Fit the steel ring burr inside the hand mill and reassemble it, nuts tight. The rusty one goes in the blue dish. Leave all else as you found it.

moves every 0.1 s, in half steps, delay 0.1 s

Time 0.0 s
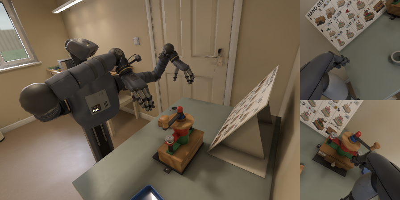C526 R482570389500600500570500429096t515488623i521606624m504606625r487607622l472604602e414536346 L541581474500600500430500571096t515512623i521394624m504394625r487393622l472396602e499588543

hold
E490499
E465498
E432496
E402495
E387494
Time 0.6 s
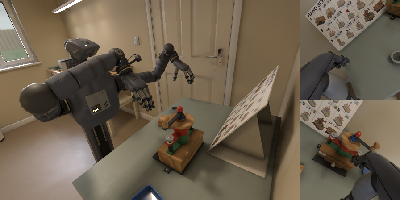C526 R482570389500600500570500429096t515488623i521606624m504606625r487607622l472604602e414536346 L541581474500600500430500571096t515512623i521394624m504394625r487393622l472396602e499588543

E392494
E417496
hold
hold
hold
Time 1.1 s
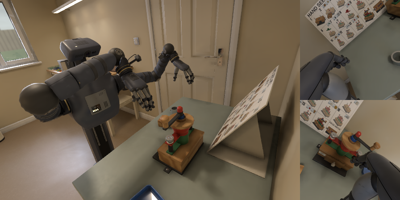C526 R482570389500600500570500429096t515488623i521606624m504606625r487607622l472604602e414536346 L541581474500600500430500571096t515512623i521394624m504394625r487393622l472396602e499588543

hold
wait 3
R500498500 L500498500
R500492500e500492500 L500492500e500492500
R500482500e500482500 L500482500e500482500
R498472501e500472500 L500472500e500472500
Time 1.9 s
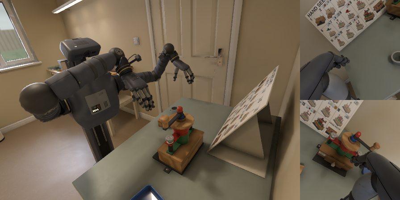C526 R482569389500600500570500429096t515488623i521606624m504606625r487607622l472604602e414534346 L541580474500600500430500571096t515512623i521394624m504394625r487393622l472396602e499586543

R498462501e500464500 L497462499e500464500
R500454500e500456500 L497452499e502456499
R499446498e498450501 L500444500e503448498
R499448498e498452501 L500448500e502450499
R500454500e500456500 L500456500e500456500
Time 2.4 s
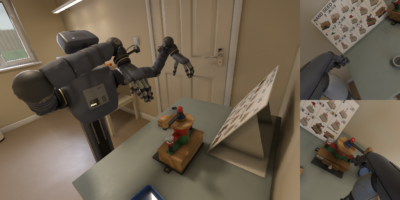C526 R482559389500600500571500429096t515488623i521606624m504606625r487607622l472604602e413525346 L541570474500600500430500571096t515512623i521394624m504394625r487393622l472396602e500577543

R500458500e500458500 L500460500e498458501
R500458500e500458500 L500458500e500458500
R500456500e500458500 L500456500e500456500
R500458500e500458500 L500458500e500458500
R500458500e500458500 L500458500e500458500
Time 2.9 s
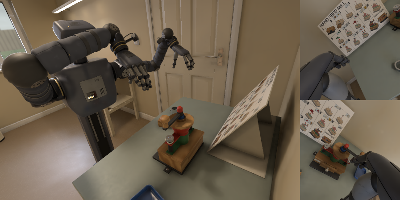C526 R482545389500600500571500429096t515488623i521606624m504606625r487607622l472604602e413511346 L541557474500600500430500571096t515512623i521394624m504394625r487393622l472396602e500563543

R498460501e500458500 L500460500e500460500
R500458500e500458500 L500456500e500458500
R499456498e500458500 L498456501e500458500
R499458498e499458498 L497458499e500460500
R498458501e500458500 L499458498e500458500
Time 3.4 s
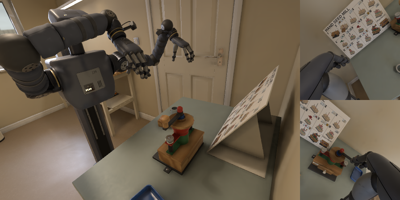C526 R482535389500600500571500429096t515488623i521606624m504606625r487607622l472604602e413502346 L541546474500600500430500571096t515512623i521394624m504394625r487393622l472396602e500554543

R500458500e500458500 L500458500e500458500
R500460500e500458500 L500460500e498458501
R500458500e500458500 L500458500e500458500
R500460500e500460500 L500458500e500458500
R499460498e500460500 L500460500e500460500
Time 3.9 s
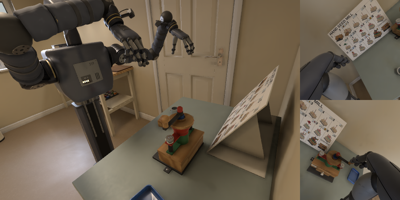C526 R482523389500600500570500429096t515488623i521606624m504606625r487607622l472604602e413489346 L541534474500600500430500571096t515512623i521394624m504394625r487393622l472396602e500541543

R499460498e500460500 L500462500e500462500
R500466500e501462497 L500466500e498466501
R498476501e502470496 L498476501e494472502
R498488501e501484497 L499486498
L499496498
